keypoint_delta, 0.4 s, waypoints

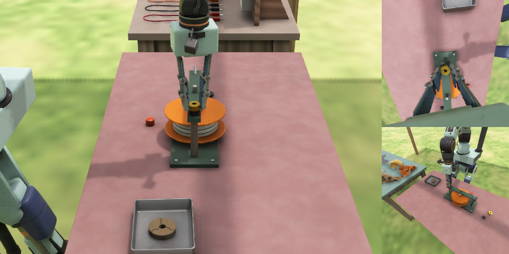R 3 639 1222, 0 100 1, -98 0 -19, 26. Base. Camera 805, 0 50 86, 100 1 0

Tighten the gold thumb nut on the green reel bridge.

R500500500473500479531500521 B500500500
